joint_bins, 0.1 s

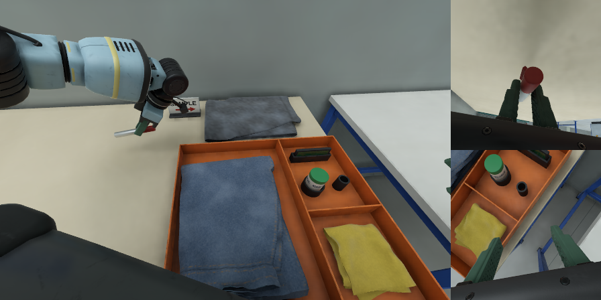R joints 113 72 -67 106 106 -85 -33, 492 -339 184, 16 39 -91, 93 -37 0, 70. L joints 137 36 -127 81 91 -103 -25, 533 402 83, -28 59 -76, -90 -44 -1, 18. Torso joints 376. Base. Head 16 48. Camera 201 22 456, 64 18 -74, 28 -96 0

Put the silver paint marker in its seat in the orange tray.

128 128 128 128 128 128 128 162 132 129 133 130 134 127 130 23 128 128 128 128 128 128
